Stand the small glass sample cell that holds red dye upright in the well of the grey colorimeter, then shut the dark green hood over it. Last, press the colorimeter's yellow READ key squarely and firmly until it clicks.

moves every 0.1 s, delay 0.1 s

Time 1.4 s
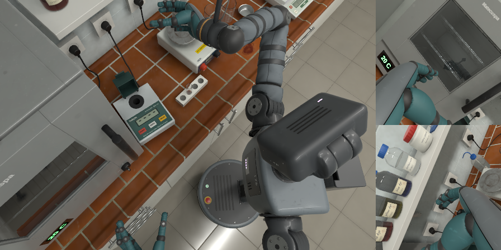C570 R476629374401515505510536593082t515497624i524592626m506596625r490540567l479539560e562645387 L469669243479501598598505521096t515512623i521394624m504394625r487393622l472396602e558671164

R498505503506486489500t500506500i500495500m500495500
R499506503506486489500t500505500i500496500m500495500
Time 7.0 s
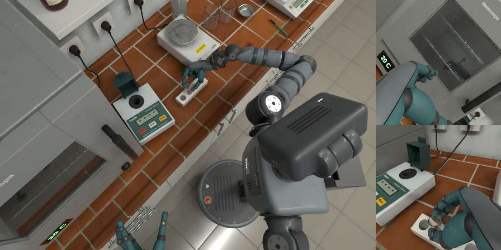C570 R498720371469577444413500549019t515528624i524561625m507563626r490540563l479539558e600683373 L470669243479501598598505521096t515512623i521394624m504394625r487393622l472396602e557671164

R495467497i499494498m499493497l500500498
R485464494t501512497r500500497l500500498
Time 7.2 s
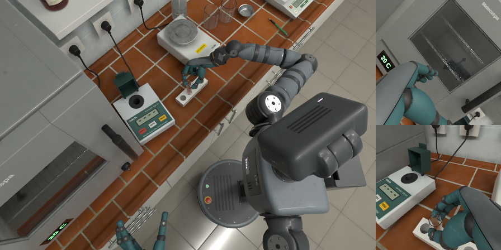C570 R498714371469577444413500549019t515528624i523561625m507563626r490540562l479540556e600682373 L470669243479501598598505521096t515512623i521394624m504394625r487393622l472396602e557671164

R475467490l500500498
R464479484r500501497l500501498
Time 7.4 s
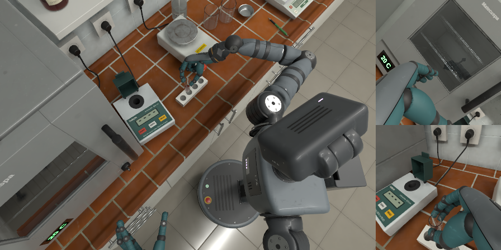C570 R495706370469577444413500549019t515528624i523561625m506562625r490540560l479540555e597679376 L470669243479501598598505521096t515512623i521394624m504394625r487393622l472396602e557671164

R457493480500501500500t502513497l500501498e459488526
R455498479500504500500r500501498l500501498e456490524
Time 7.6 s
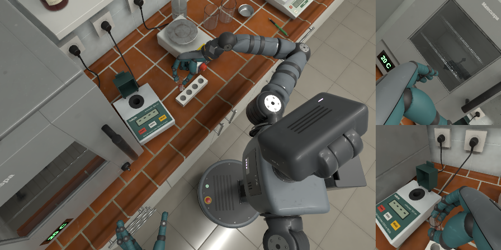C570 R487701367469577444413500549018t515528624i523561625m506562625r490540559l479540553e590675382 L470669243479501598598505521096t515512623i521394624m504394625r487393622l472396602e557671164

R459500480500508500500t502515496i499494498m500493497r500501499e455491518
R469500483500512500500t501515496i499493498m500492497r500501499l500501499
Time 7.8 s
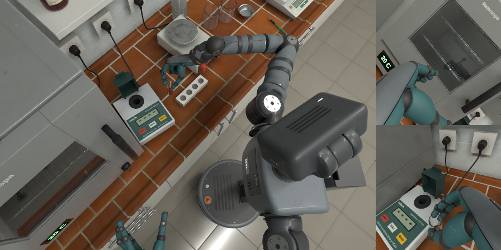C570 R477701362468577445414501551018t516528624i523561625m506562625r490541557l478541552e580673387 L469669243479501598598505521096t515512623i521394624m504394625r487393622l472396602e557671164

R479499488500516500500r500501499l500501499
R485499491500519500500r499501499
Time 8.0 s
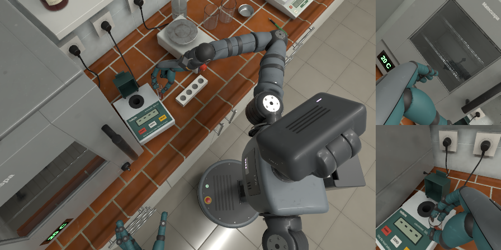C570 R469701358464577448418501558018t516528624i523561625m506562625r490541557l478541552e571671390 L469669243479501598598505521096t515512623i521394624m504394625r487393622l472396602e558671164

R488499492501519500500
R489499493501519500500
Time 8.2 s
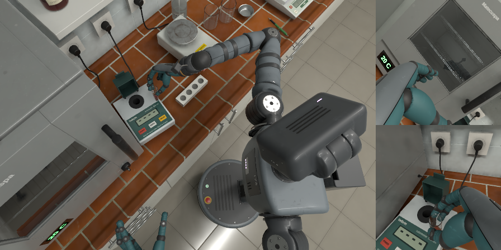C570 R465701356457577453427501569018t516528624i523561625m506562625r490542556l478542551e565670391 L470669243479501598598505521096t515512623i521394624m504394625r487393622l472396602e558671164

R490499494500519500500
R489499494500518500500
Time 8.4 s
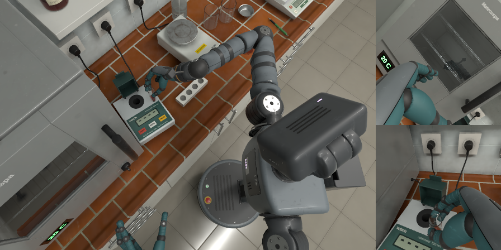C570 R462701354451578461438501578018t516528624i523561625m506562625r490542556l478542551e557669391 L470669243479501598598505521096t515512623i521394624m504394625r487393622l472396602e558671164

R489500494500518500500
R489500496500517499500
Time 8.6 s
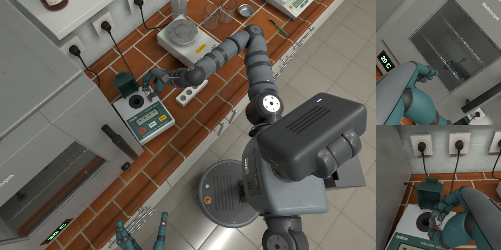C570 R459701353446578468449501586018t516528624i523561625m506562625r490542556l478542551e549668391 L469669243479501598598505521096t515512623i521394624m504394625r487393622l472396602e558671164

R488500497501515499500
R486501499501514500500
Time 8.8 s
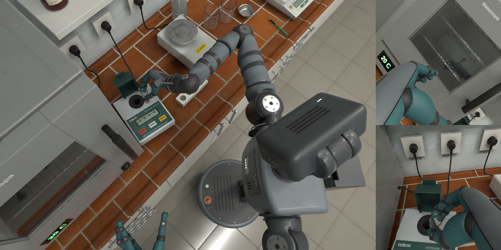C570 R456701353443578475461501592018t516528624i523561625m506562625r490542556l478542551e540667389 L469669243479501598598505521096t515512623i521394624m504394625r487393622l472396602e558671164

R483503502500512500500e470493489
R481505505500509500500
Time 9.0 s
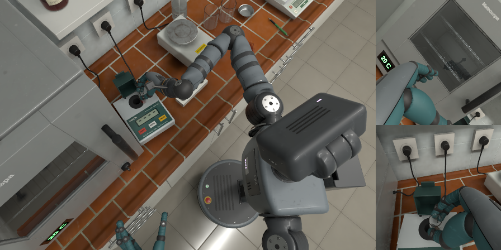C570 R453701352441579482471500596018t516528624i523561625m506562625r490542556l478542551e533666387 L469669243479501598598505521096t515512623i521394624m504394625r487393622l472396602e558671164

R480506508500506500500
R488510506
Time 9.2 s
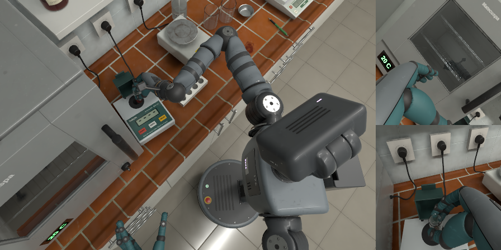C570 R448703353440579486478500598018t516528624i523561625m506562625r490542556l478542551e527664385 L469669243479501598598505521096t515512623i521394624m504394625r487393622l472396602e558671164

R496512502
R500507501
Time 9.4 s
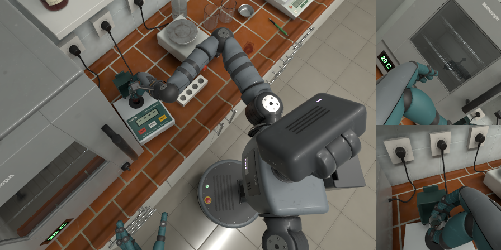C570 R445704355440579488481500598018t516528624i523561625m506562625r490542556l478542551e525665384 L469669243479501598598505521096t515512623i521394624m504394625r487393622l472396602e558671164

R501502500
hold
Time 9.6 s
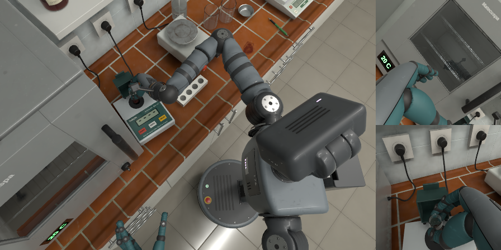C570 R444707355440579488480501598018t516528624i523561625m506562625r490542556l478542551e525665384 L469669243479501598598505520096t515512623i521394624m504394625r487393622l472396602e558671164

hold
hold
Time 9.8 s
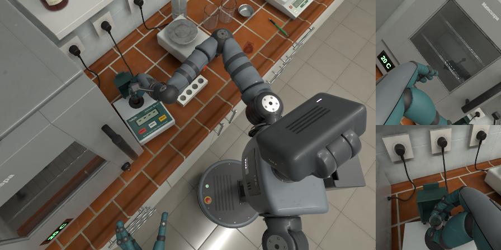C570 R444707355440579488480500598018t516528624i523561625m506562625r490542556l478542551e525665384 L470669243479501598598505520096t515512623i521394624m504394625r487393622l472396602e558671164

hold
hold
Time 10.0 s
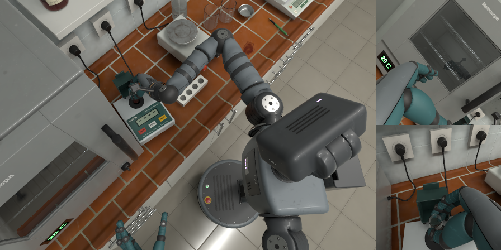C570 R444707355440579488480500598018t516528624i523561625m506562625r490542556l478542551e525665384 L469669243479501598598505520096t515512623i521394624m504394625r487393622l472396602e558671164

R502502500502500500500
R502505500503500500500
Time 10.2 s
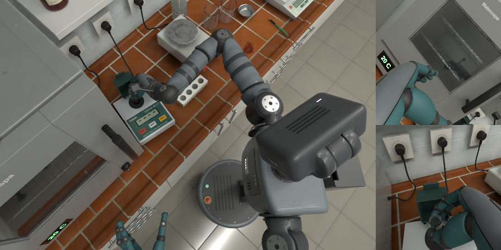C570 R444707355440579488480500598018t516528624i523561625m506562625r490542556l478542551e525665384 L469669243479501598598505520096t515512623i521394624m504394625r487393622l472396602e558671164

R501506499
R501505499
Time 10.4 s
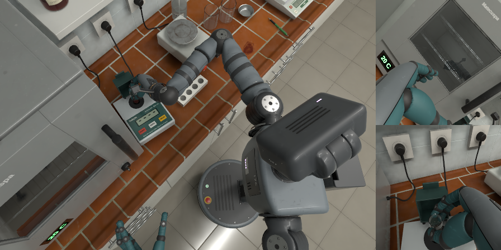C570 R445708355440579489480498598018t516528624i523561625m506562625r490542556l478542551e524666383 L469669243479501598598505520096t515512623i521394624m504394625r487393622l472396602e558671164

R501505500
R501505500501501500500
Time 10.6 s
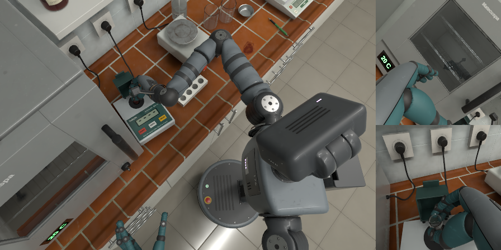C570 R445710355440579490480498598018t516528624i523561625m506562625r490542556l478542551e524666383 L469669243479501598598505520096t515512623i521394624m504394625r487393622l472396602e558671164

R501505500501504500500t500515496r500501500
R502504499500507501500
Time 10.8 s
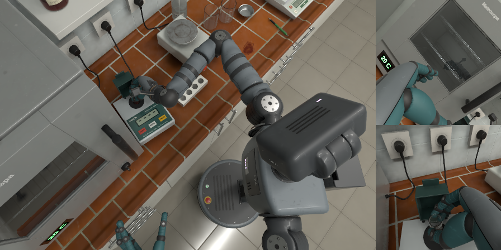C570 R444711355440579490481497598018t516528624i523561625m506562625r490542556l478542551e523666383 L469669243479501598598505520096t515512623i521394624m504394625r487393622l472396602e558671164

R502503499500509501500
R501502499500510500500
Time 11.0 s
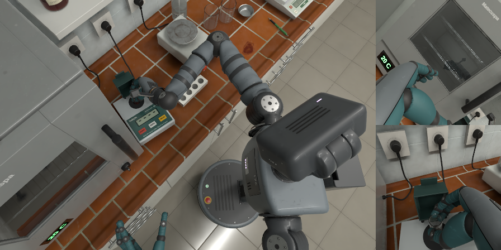C570 R445712355439579494486497599018t515528624i523561625m506562625r490543556l478542551e521667382 L469669243479501598598505520096t515512623i521394624m504394625r487393622l472396602e558671164

R501502499500509500500
R501501499500508500500
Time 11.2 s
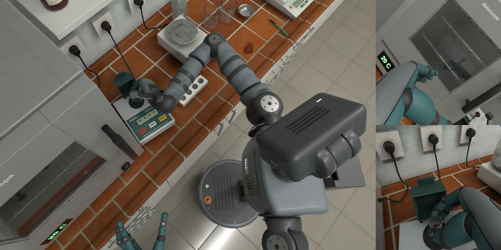C570 R445713355438579498494497600018t515528624i523561625m506562625r490543556l478542551e518667380 L469669243479501598598505520096t515512623i521394624m504394625r487393622l472396602e558671164

R501500500500505500500
hold
